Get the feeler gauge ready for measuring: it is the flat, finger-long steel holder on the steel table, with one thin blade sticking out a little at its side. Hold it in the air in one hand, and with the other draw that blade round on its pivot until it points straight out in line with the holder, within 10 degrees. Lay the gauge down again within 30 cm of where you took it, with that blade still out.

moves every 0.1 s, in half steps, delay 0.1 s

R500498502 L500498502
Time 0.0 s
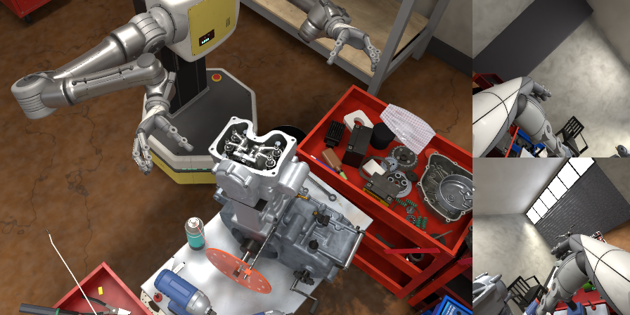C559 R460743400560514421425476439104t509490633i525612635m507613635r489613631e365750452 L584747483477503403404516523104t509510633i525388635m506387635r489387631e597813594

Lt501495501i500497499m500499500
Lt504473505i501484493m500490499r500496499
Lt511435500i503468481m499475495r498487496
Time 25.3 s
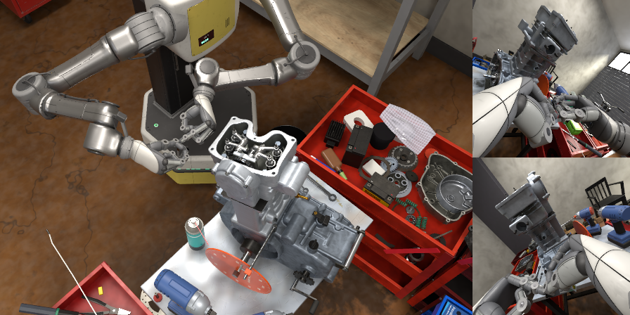C559 R465778426579538548552501414000t518540622i519562624m507547571r489545564e347781480 L462780435433530432430507571000t523452587i519450634m506453581r489457572e556785519

L462530512e482462480
L462538506e474462478
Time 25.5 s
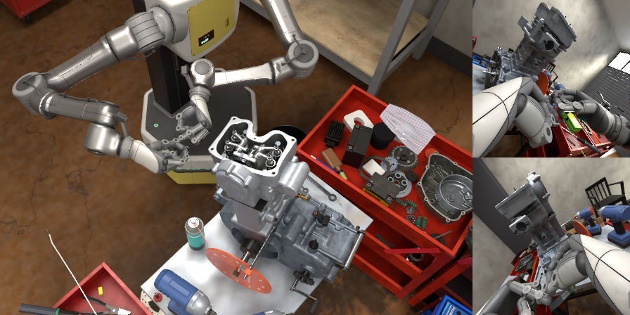C559 R465778426579538548552501414000t518540622i519562624m507547571r489545564e347781480 L458783436433530432430507571000t523452587i519450634m506453581r489457572e554781517

L466546498e472490486
L472548488
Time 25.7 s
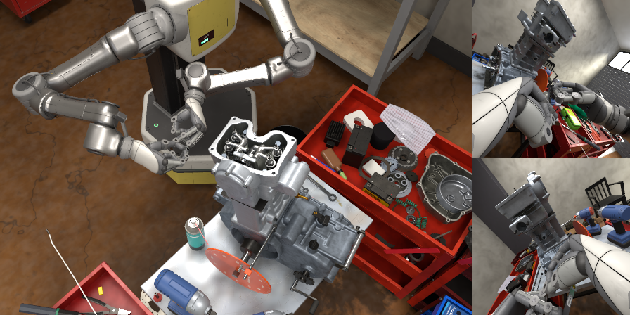C559 R465778426579538548552501414000t518540622i519562624m507547571r489545564e347781479 L454788436433530431430507571000t523452587i519450634m506453581r489457572e551780515

L480550478
L488546472
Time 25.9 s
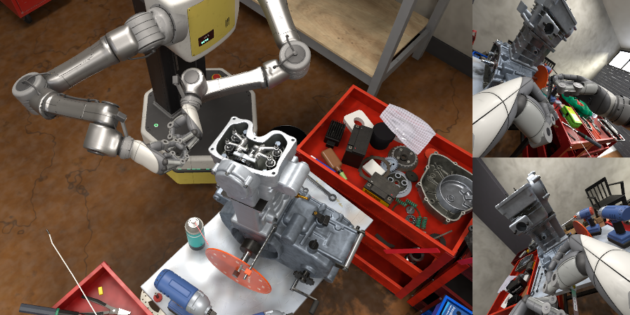C559 R466778426579538548552501414000t518540622i519562624m507547571r489545564e347781479 L452794433433530432430507571000t523452587i519450634m506453581r489457572e548783515

L498540468e482534506
L504530466e486530506
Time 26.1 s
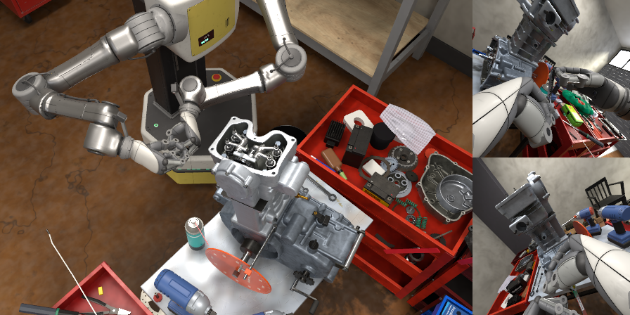C559 R466778425579538548552501414000t518540622i519562624m507547571r489545564e347781479 L451798429433530432430507571000t523452587i519450634m506453581r489457572e546787515

L510520468e492520504
L512512472e496514504
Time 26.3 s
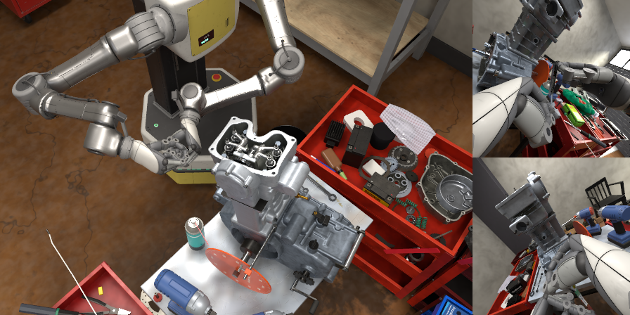C559 R465778426579538548552501414000t518540622i519562624m507547571r489545564e347782479 L452801426433530432430507571000t523452587i519450634m506453581r489457572e545789516

L510506480e498506502
L508502488
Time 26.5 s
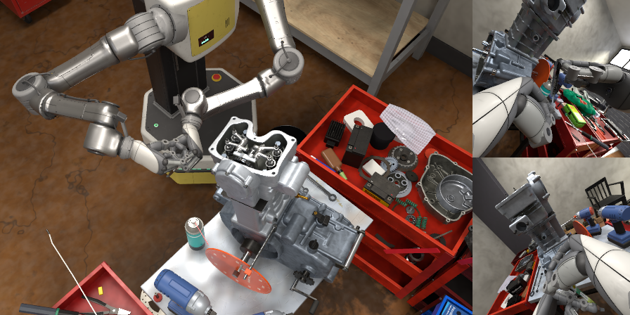C559 R466778426579538548552501414000t518540622i519562624m507547571r489545564e347781479 L453802423433530432430507571000t523452587i519450634m506453581r489457572e545790516

hold
hold
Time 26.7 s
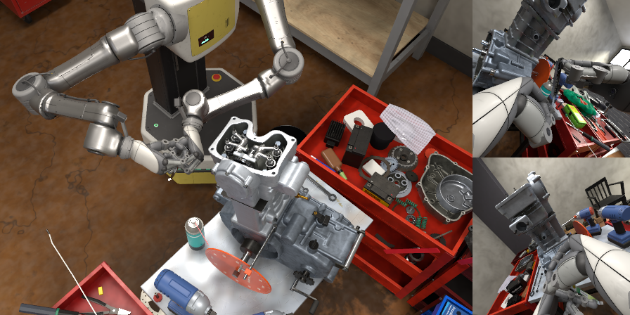C559 R466778426579538548552500414000t518540622i519562624m507547571r489545564e347782479 L454802422433530432430507571000t523452587i519450634m506453581r489457572e545790516

hold
L504498496
L506498492
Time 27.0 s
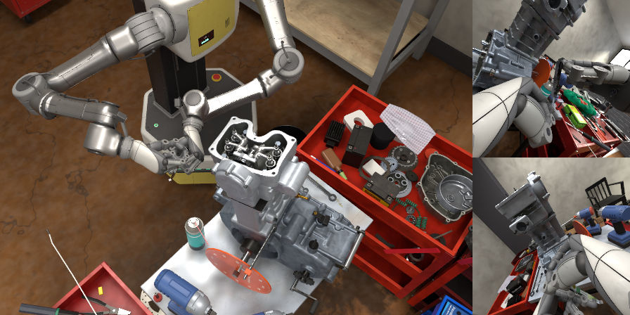C559 R465778426579538548552500414000t518540622i519562624m507547571r489545564e347782479 L454802422433530432430507571000t523452587i519450634m506453581r489457572e545790516

hold
hold
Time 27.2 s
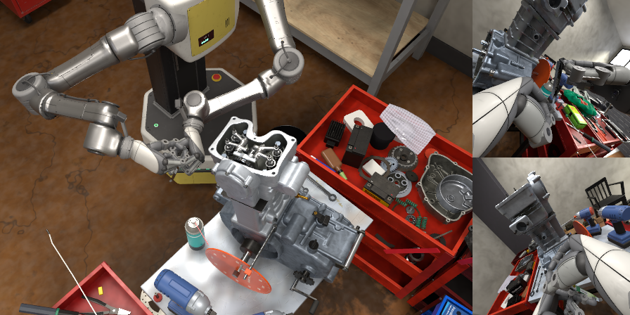C559 R466778425579538548552500414000t518540622i519562624m507547571r489545564e347782479 L455802421433530432430507571000t523452587i519450634m506453581r489457572e545790516

Li499498501
Li499497501
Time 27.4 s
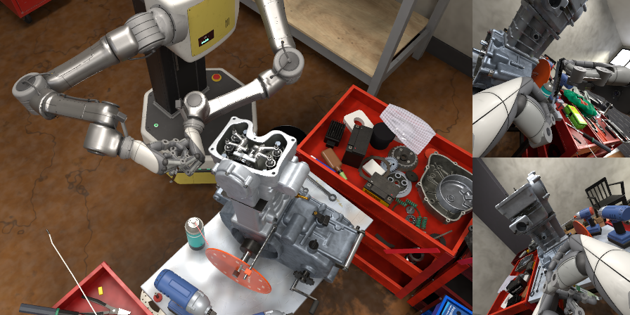C559 R466778426579538548552500414000t518540622i519562624m507547571r489545564e347782479 L455802421433530432430507571000t523452587i519450634m506453581r489457572e545790516

R500498502 L502498504
R496506494496500504500 L502500512
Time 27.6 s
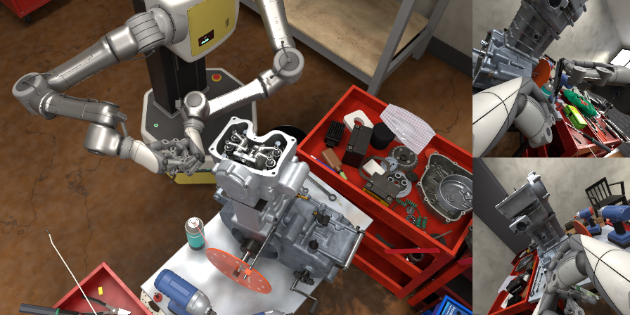C559 R466778425579538548552500414000t518540622i519562624m507547571r489545564e347782479 L455802421433530432430507571000t523452587i519448634m506453581r489457572e545790516

R492516482492498508500 L506502524
R484530466488496516500 L514502536
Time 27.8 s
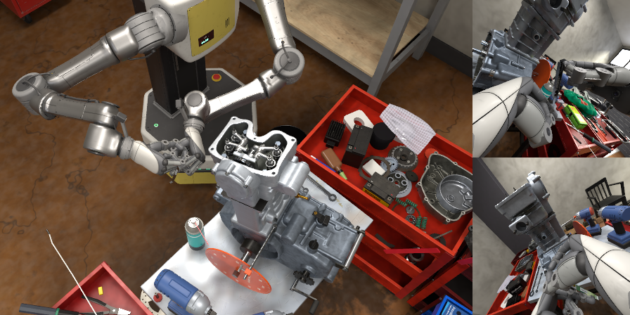C559 R465779424578540548552500415000t518540622i519562624m507547571r489545564e348782479 L455802422433530432430507571000t523452587i518447635m506453581r489457572e547791517

R476542450482496522500 L524500542i500501500e534504514
R472550442478496526500 L532496542e542498516
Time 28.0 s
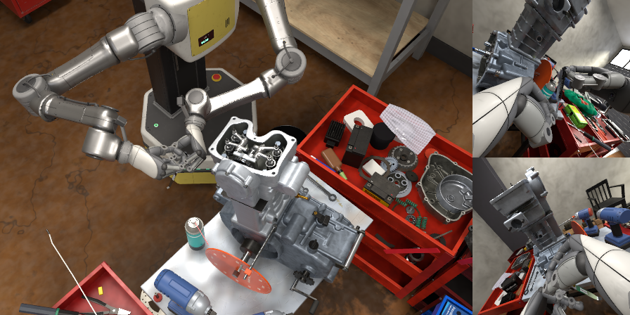C559 R463783420575547547553499415000t518540622i519562624m507547571r489545564e349780476 L457803426434530432430507571000t523452587i518447635m506453581r489457572e550792518

R472554440476496528500 L540494536e544498518
R472556440476494530500 L542492534
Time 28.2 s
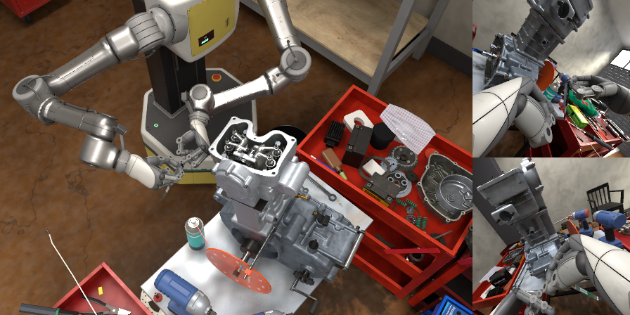C559 R460790413569557544555497417000t518540622i519562624m507547571r489545564e350778473 L461802431434530432430507571000t523452587i519448635m506453581r489457572e555791520

R474554440476494528500 L544490532e544516528
R474552440476494528500 L544490532e540532536
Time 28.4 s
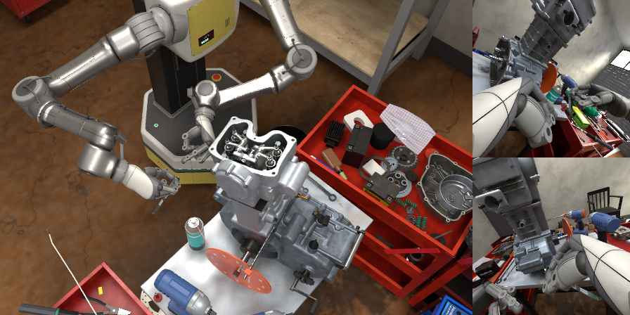C559 R456796406562568540558496418000t518540622i519562624m507547571r489545564e351776470 L465802434434530432430507571000t523452587i519448635m506453581r489457572e560793523

R474554440476496528500 L544490530e536540540
R478554440474496528500 L544488530e530542542
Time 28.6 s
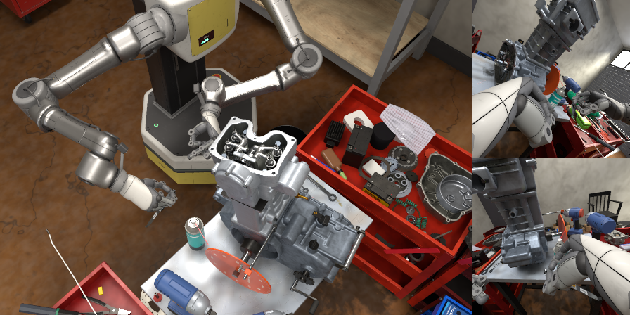C559 R454803399554577536560495420000t518540622i519562624m507547571r489545564e353774467 L470801437433530432430507571000t523452587i519448635m506453581r489457572e564797528

R482554440474496530500 L540490528e526540540
R486552440476494530500 L530492520e516534532
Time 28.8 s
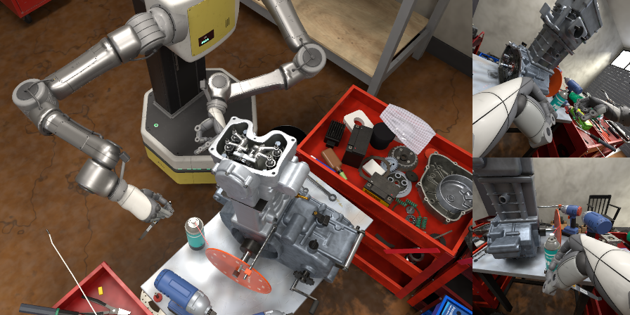C559 R451809392545584529562494422000t518540622i519562624m507547571r489545564e355771463 L475800440434530432430507571000t523452587i519448635m506453581r489457572e567801532

R492554438476494528500 L518496512e508526522
R506554436474496528500 L510498508e504514512
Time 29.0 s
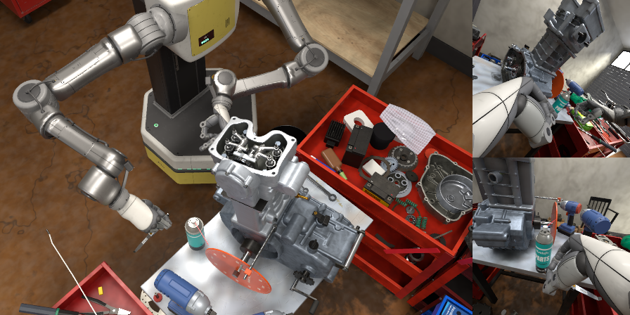C559 R449815385535591523565494424000t518540622i519562624m507547571r489545564e359768459 L478799442433530432430507571000t523452587i519448635m506453581r489457572e568804535

R522554436474496528500
R542550440476496526500e558516442
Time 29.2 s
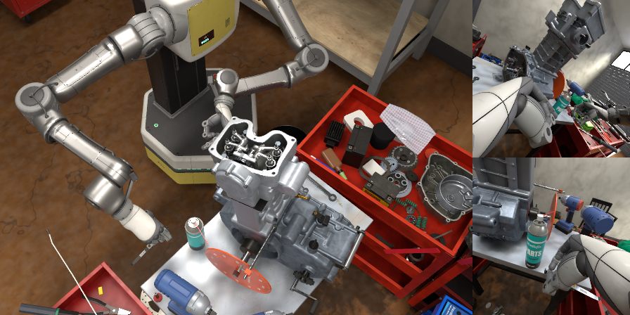C559 R450822378525596515567494426000t518540622i519562624m507547571r489545564e364765453 L478799442433530432430507571000t523452587i519448635m506453581r489457572e568804535

R556548444480496520500
R552544460486498512500
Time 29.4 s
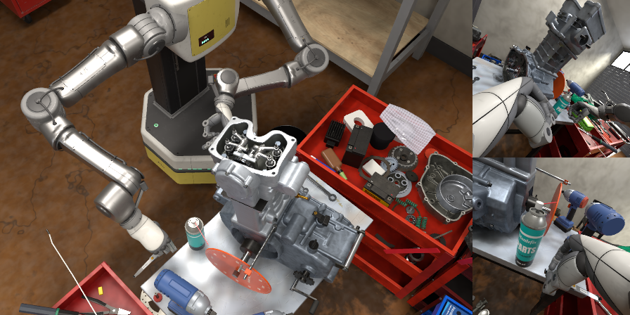C559 R454828371516598509569495428000t518540622i519562624m507547571r489545564e370770447 L478799442433530432430507571000t523452587i519448635m506453581r489457572e568805535

R536538476492500506500
R518532492
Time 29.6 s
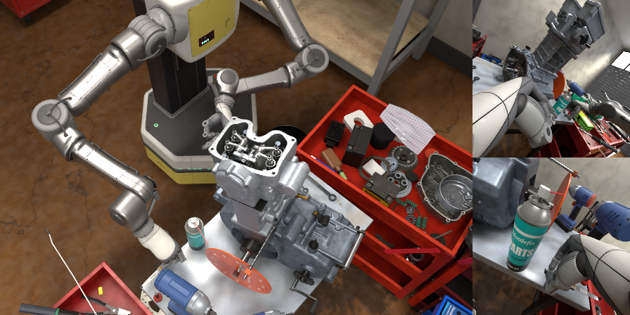C559 R459833367512599505570495428000t518540622i519562624m507547571r489545564e374775445 L478799442433530432430507571000t523452587i519448635m506453581r489457572e568804535

R508526500
R502520504 L500498502
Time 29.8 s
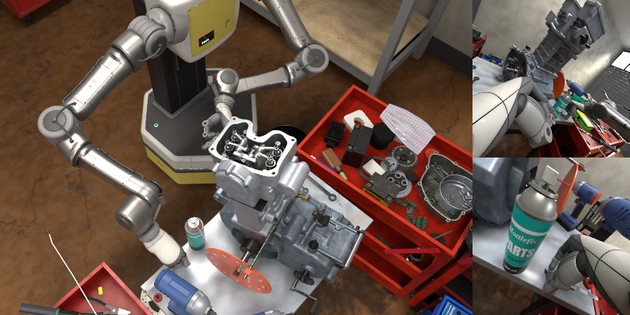C559 R460836366511599504569495428000t518540622i519562624m507547571r489545564e375778444 L478799442433530432430507571000t523452587i519448635m506453581r489457572e568805535

R500514504
R500506502498500500500
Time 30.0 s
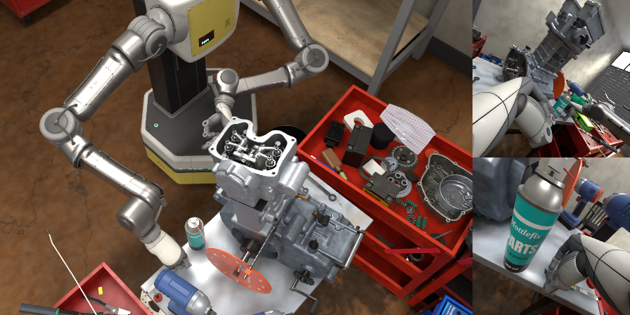C559 R460838366512599504569495428000t518540622i519562624m507547571r489545564e375779445 L478799442433530432430507571000t523452587i519448635m506453581r489457572e568804535

hold
hold
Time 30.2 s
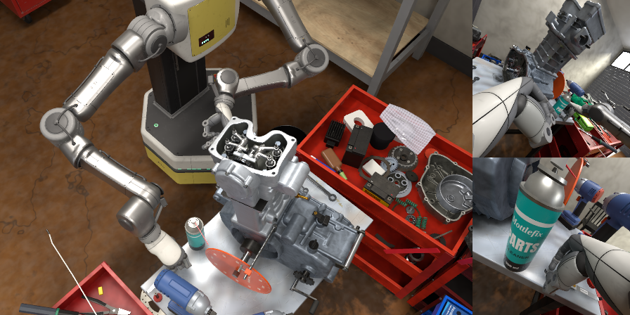C559 R460838366512599503569494428000t518540622i519562624m507547571r489545564e375779445 L478799442433530432430507571000t523452587i519448635m506453581r489457572e568805535

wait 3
L498498500
hold
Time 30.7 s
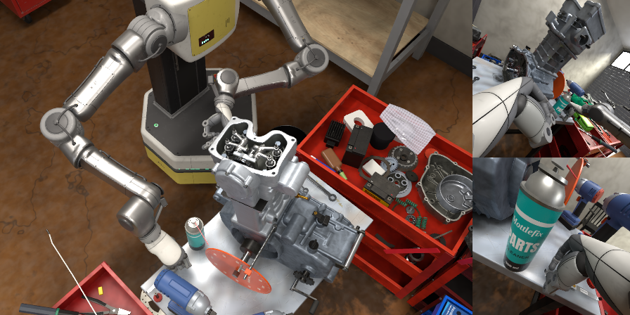C559 R460838366512599503569494428000t518540622i519562624m507547571r489545564e375779445 L478799442433530432430507571000t523452587i519448635m506453581r489457572e568805535

hold
hold
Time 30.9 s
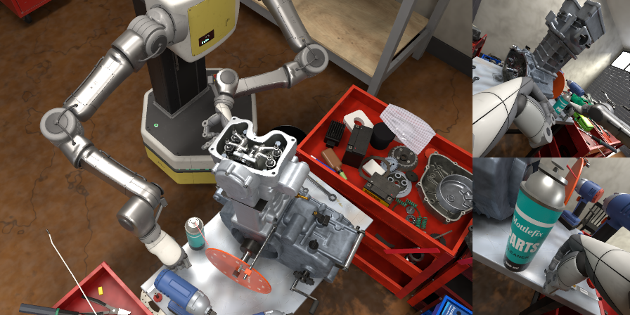C559 R460838366512599503569494428000t518540622i519562624m507547571r489545564e375779445 L478799442433530432430507571000t523452587i519448635m506453581r489457572e568805535

R500498502500500500500
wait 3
R500496502
hold
hold
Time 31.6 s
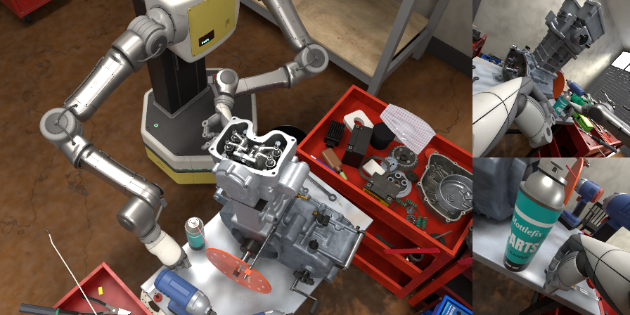C559 R460838366512599503569494428000t518540622i519562624m507547571r489545564e375779445 L478799442433530432430507571000t523452587i519448635m506453581r489457572e568805535

hold
hold
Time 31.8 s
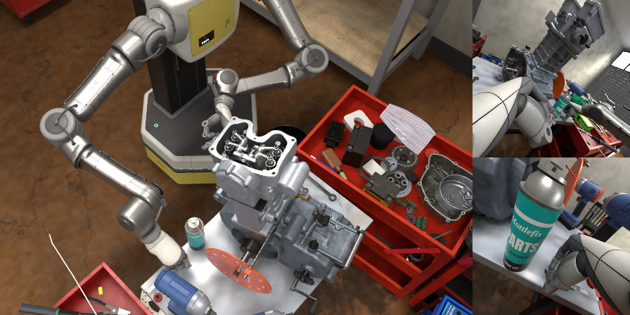C559 R460838366512599503569494428000t518540622i519562624m507547571r489545564e375779445 L478799442433530432430507571000t523452587i519448635m506453581r489457572e568805535

Rt500502499i500497499
Rt500499500i500499500
Ri500501500
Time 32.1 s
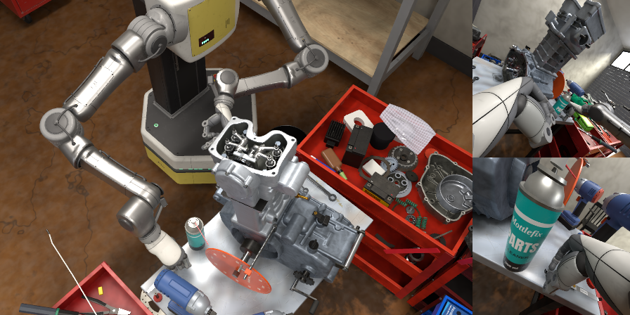C559 R460838366512599503569494428000t518540622i519562624m507547571r489545564e375779445 L478799442433530432430507571000t523452587i519448635m506453581r489457572e568805535

Rt500499500
R500498502t500499500i500502500
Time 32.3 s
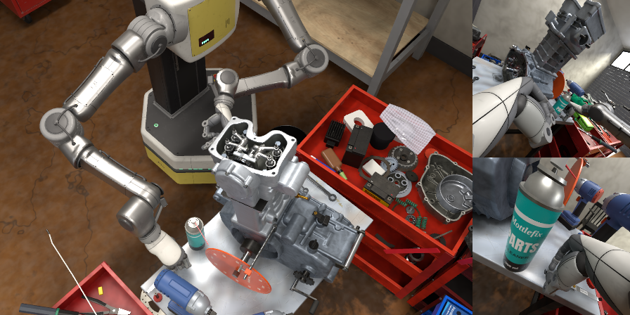C559 R460838366512599503569494428000t518539622i519563624m507547571r489545564e375779445 L478799442433530432430507571000t523452587i519448635m506453581r489457572e568805535

Rt500498500i500502500
Rt499494500i499505500
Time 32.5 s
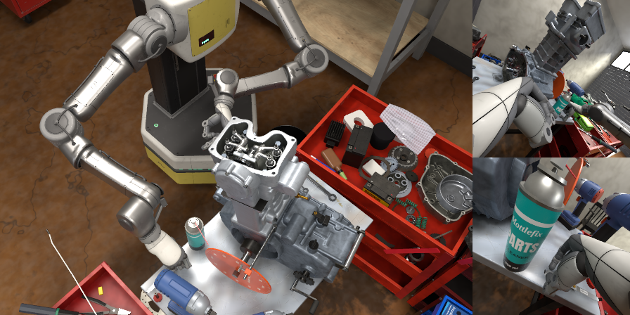C559 R460838366512599503569494428001t518538622i519564624m507547571r489545564e375779445 L478799442433530432430507571000t523452587i519448635m506453581r489457572e568805535

Rt499491500i499506500m500500504r500499504
Rm500500506r500499505
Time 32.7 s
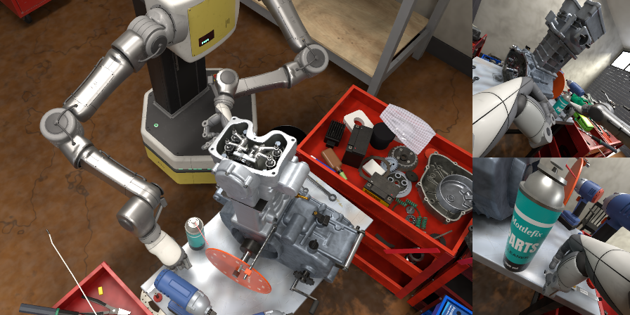C559 R460838366512599503569494428007t517534622i518567624m507547572r489545564e375779445 L478799442433530432430507571000t523452587i519448635m506453581r489457572e568805535

Rt500497500m500500507r500499505
Rm500500505r500499504
